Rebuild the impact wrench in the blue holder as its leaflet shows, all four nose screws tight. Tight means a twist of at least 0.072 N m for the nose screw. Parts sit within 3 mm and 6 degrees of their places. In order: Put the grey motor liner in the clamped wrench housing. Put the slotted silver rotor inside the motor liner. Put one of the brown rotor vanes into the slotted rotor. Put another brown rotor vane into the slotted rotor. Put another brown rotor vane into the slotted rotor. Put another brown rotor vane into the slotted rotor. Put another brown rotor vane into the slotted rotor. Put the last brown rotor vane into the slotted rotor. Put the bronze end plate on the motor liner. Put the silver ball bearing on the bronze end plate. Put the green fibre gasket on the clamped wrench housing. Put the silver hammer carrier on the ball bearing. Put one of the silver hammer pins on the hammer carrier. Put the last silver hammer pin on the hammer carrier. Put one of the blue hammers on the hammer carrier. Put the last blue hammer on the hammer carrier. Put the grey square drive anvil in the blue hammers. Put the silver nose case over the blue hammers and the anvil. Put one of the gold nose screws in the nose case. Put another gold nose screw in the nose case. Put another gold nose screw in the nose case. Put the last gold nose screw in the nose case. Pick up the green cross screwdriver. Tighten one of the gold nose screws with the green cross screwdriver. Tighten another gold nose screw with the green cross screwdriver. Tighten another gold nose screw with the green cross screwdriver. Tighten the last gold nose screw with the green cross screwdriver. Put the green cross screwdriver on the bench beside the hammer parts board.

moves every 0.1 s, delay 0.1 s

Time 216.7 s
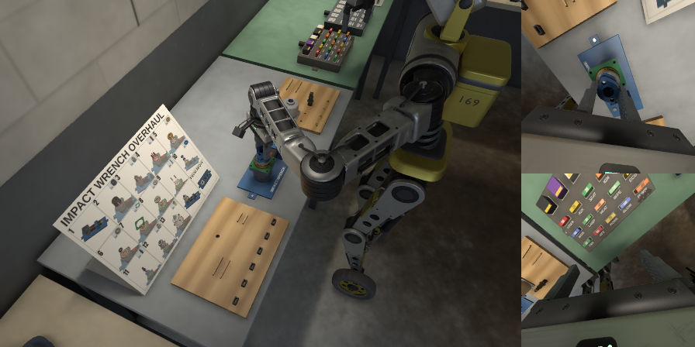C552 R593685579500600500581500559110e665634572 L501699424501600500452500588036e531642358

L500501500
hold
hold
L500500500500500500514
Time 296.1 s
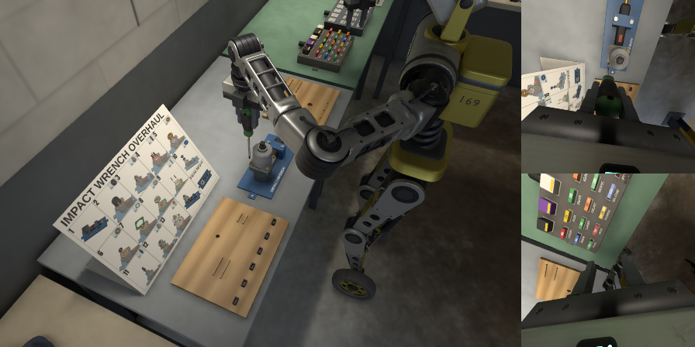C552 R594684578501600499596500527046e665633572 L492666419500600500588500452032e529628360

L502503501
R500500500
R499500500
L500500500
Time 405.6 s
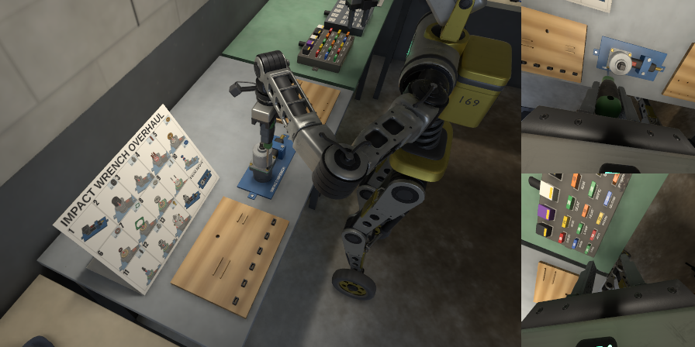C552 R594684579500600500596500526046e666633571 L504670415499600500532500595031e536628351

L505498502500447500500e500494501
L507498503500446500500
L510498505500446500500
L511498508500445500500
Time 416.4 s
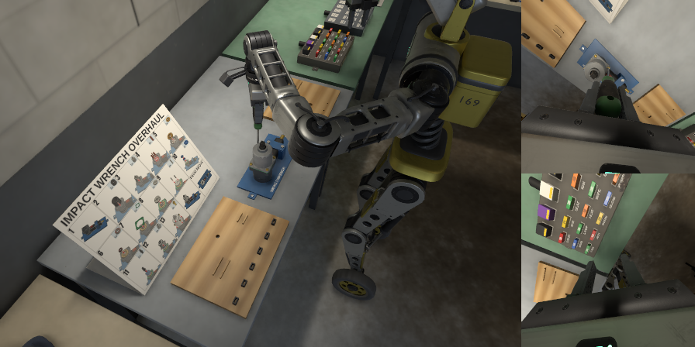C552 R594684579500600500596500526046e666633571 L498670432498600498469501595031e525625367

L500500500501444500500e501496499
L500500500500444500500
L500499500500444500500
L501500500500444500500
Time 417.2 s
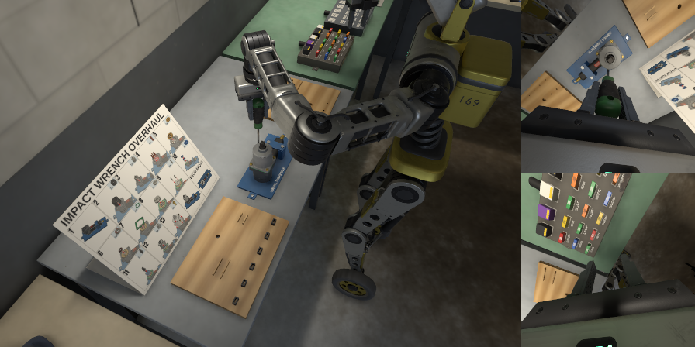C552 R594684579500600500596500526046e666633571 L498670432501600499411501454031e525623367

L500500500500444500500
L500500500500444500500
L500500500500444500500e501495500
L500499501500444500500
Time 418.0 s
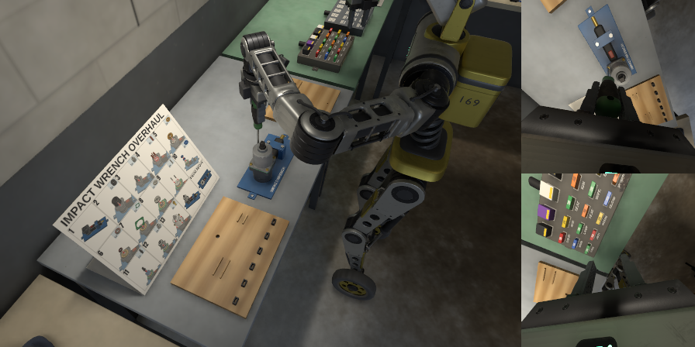C552 R594684579500600500596500526046e666633571 L498670433501600502559501419031e526622366

L500502500500467500500
L500504500500492500500
L500504500500517500500e500500500
L500501500500535500500e500500500
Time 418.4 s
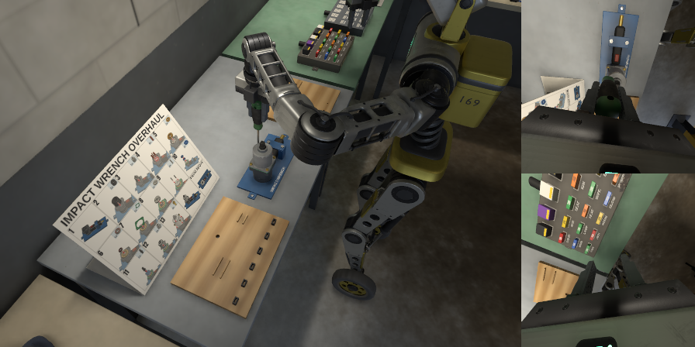C552 R594684579500600500596500526046e666633571 L498671433500600501583500444031e526622366

L500501500500548500500
L500502500500556500500
L500502500500559500500e499500502
L500502500500559500500
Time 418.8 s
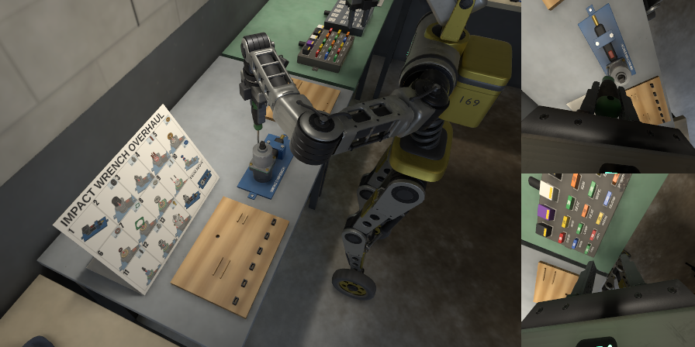C552 R595684579500600500596500526046e666633571 L498671433501600500522500402031e526622366

L500502500500559500500
L499502500500559500500
L499502500500559499500
L499502500501559500500e500500500
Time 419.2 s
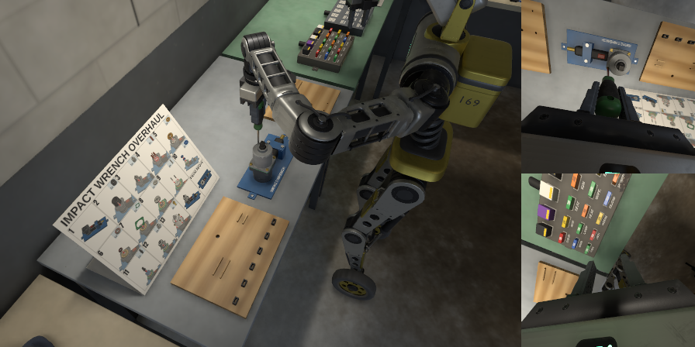C552 R595684579500600500596500526046e666633571 L498671432502600499437500422031e525623367

L500502500501559500500
L500502500500558500500
L500502500500559500500
L500502500500559499500
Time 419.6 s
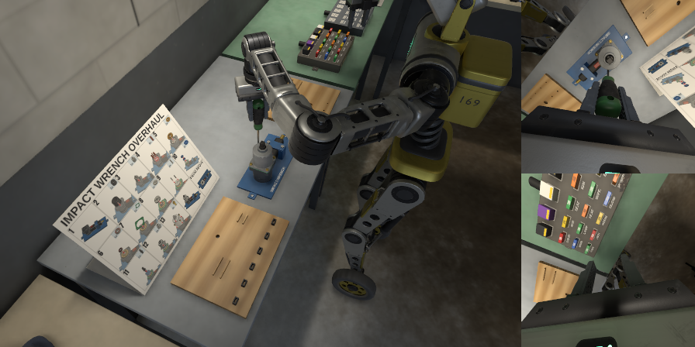C552 R594684579500600500596500526046e666633571 L498671432500600498400500500031e525624367

L500502500500559499500
L500502500500559500500e501500498
L500502500500559500500
L500502500500559499500
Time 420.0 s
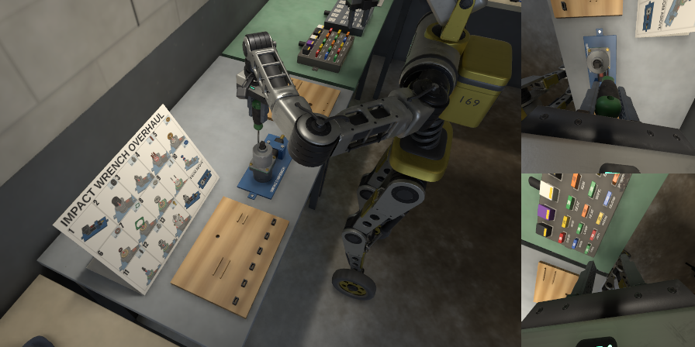C552 R594684579500600500596500526046e666633571 L498671432499600498438501579031e525625367

L499502500500559499500
L500502500500558500500
L500502500500558500500e501501498
L500502500500555500500
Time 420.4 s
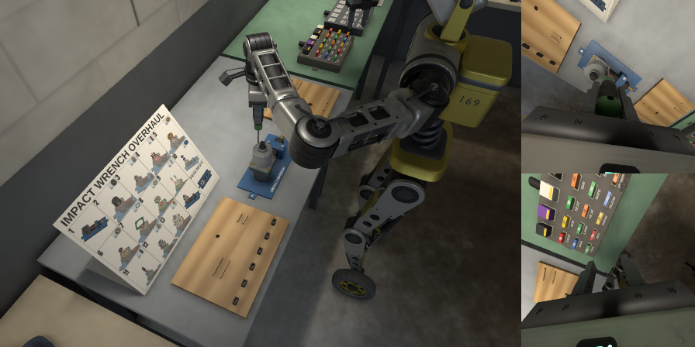C552 R595684579500600500596500526046e666633571 L498671432498600500523501597031e525626366

L500502500500534500500
L500501500500512500500
hold
hold
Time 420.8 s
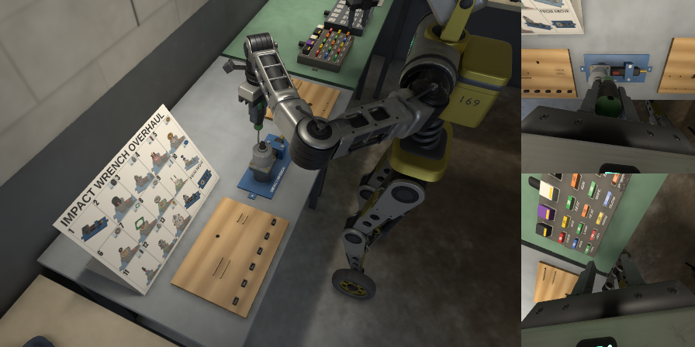C552 R594684579500600500596500526046e666633571 L498671433498600500561501580031e525626366

L499499500500497500500
L499497500500490500500
L500497500500472500500
L500498500500454501500e500495501
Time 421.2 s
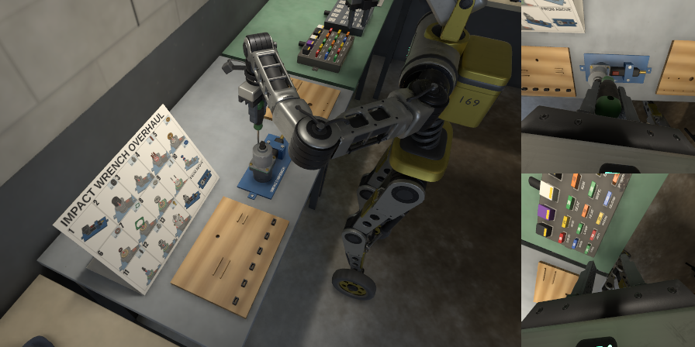C552 R594684579500600500596500526046e666633571 L498670432498600500550501587031e525626366

L500499500500446501500
L500500500500444500500
L500500500500444500500
L500500500501444500500
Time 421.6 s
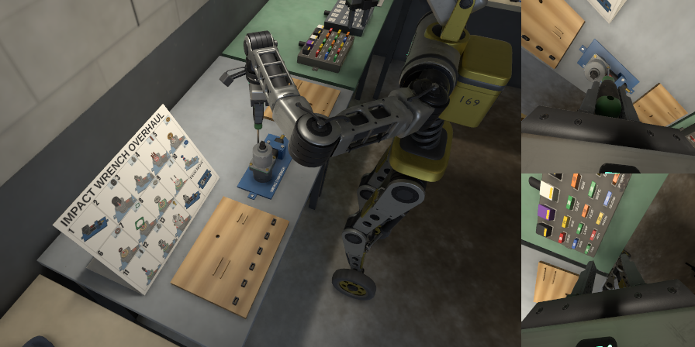C552 R594684579500600500596500526046e666633571 L498670432498600498481501598031e525625367

L501500500501444500500e500497501
L501500500500444500500
L500499500500444500500
L500500500500444500500
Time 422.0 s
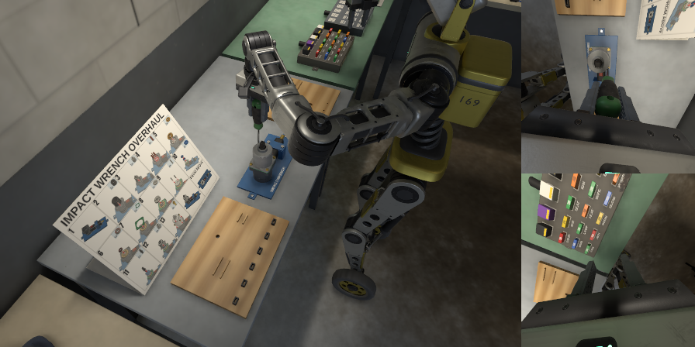C552 R594684579500600500596500526046e666633571 L498670432500600498408501540031e525624367

L500500500500444500500e501496499
L500500500500444500500
L500499500500444500500
L500500500500444500500
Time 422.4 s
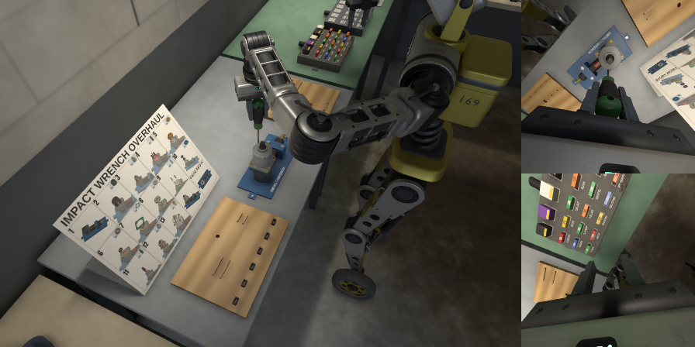C552 R594684579500600500596500526046e666633571 L498670432502600499410501456031e525623367

L500500500500444500500
L501500500500444500500e501495500
L501499501500444500500
L500499500500443500500
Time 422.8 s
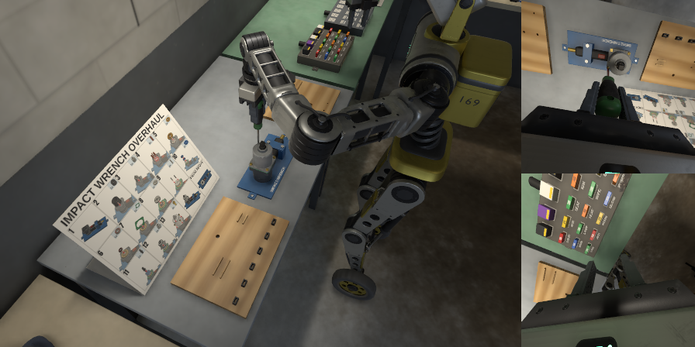C552 R594685579500600500596500526046e666633571 L498670432502600500464501407031e525622367

L499500500500443500500
L499500500500444500500
L500500500499444500500e501497499
L500500500499448500500
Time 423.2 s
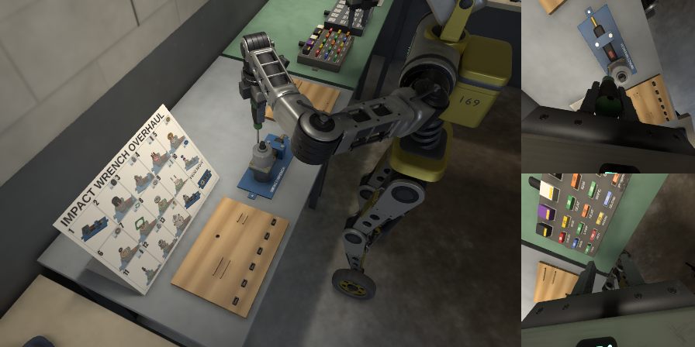C552 R594684579500600500596500526046e666633571 L498670433501600502548501412031e526622366

L500502500500468500500
L500504500500492500500
L500503500500517500500
L500501500501536500500
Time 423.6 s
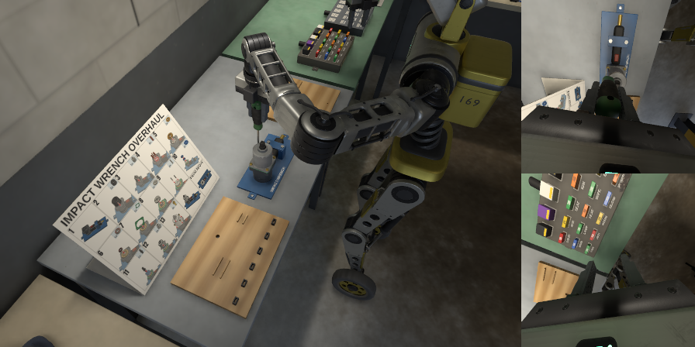C552 R594684579500600500596500526046e666633571 L498671433501600501581500442031e526622366

L500501500501548500500e500500500
L500502500500555500500
L500502501500558500500
L500502500500559500500
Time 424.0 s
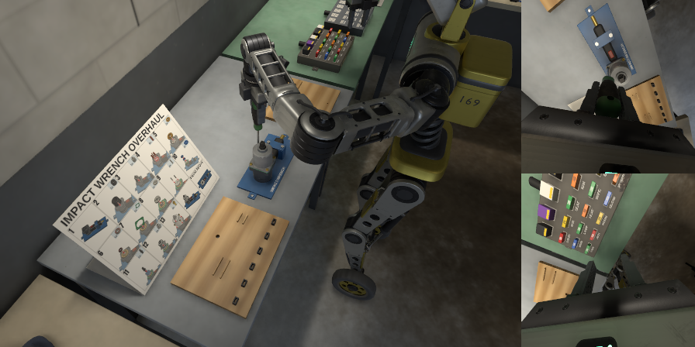C552 R595684579500600500596500526046e666633571 L498671433502600500520500402031e525622366

L500502500501559500500
L500502500501559500500e500500500
L500502500501559500500
L500502500500558500500
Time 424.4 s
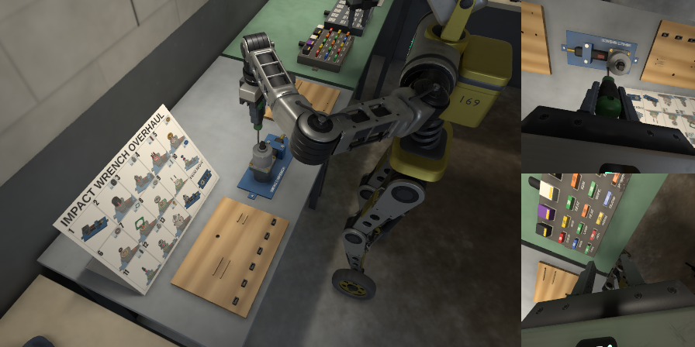C552 R594684579500600500596500526046e666633571 L498671432502600499444500417031e525623367

L500502501500558500500
L500502500500559500500
L500502500500559499500e500501500
L499502500500559499500
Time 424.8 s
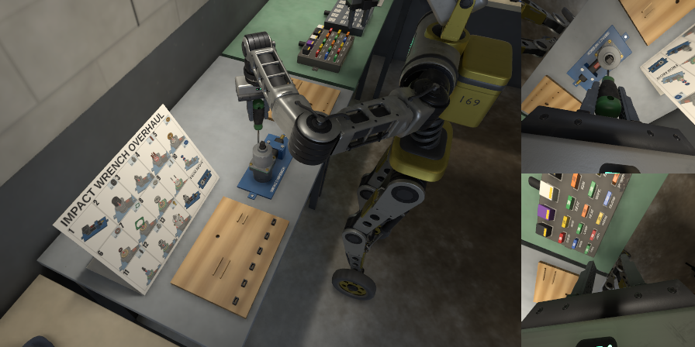C552 R595685579500600500596500526046e666633571 L498671432500600498400500503031e525624367

L500502500500559499500
L500502500500558500500
L500502500500558500500e501500498
L500502500500559499500
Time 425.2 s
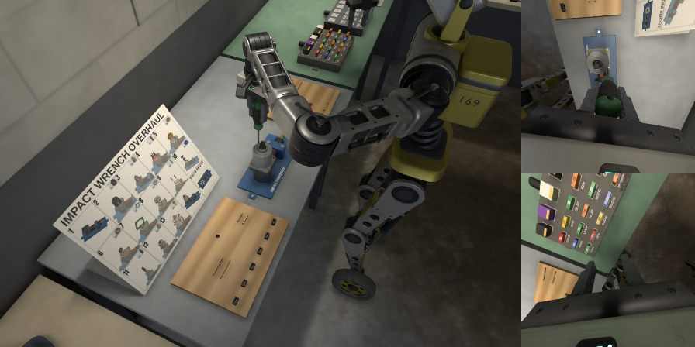C552 R594684579500600500596500526046e666633571 L498671432499600498440501580031e525624367

L500502500500559499500
L500502500500559500500
L500502500500558500500
L500502500500554500500e501500498
